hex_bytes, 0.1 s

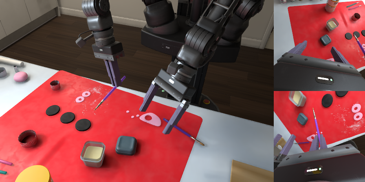R -75 512 621, 20 95 -25, -67 32 67, 8. L 53 523 461, -45 83 -33, -60 0 80, 101. Camera 652, 0 67 75, 100 0 0

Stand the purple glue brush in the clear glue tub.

89372C8038637AF8B2FFF800800800800800800152
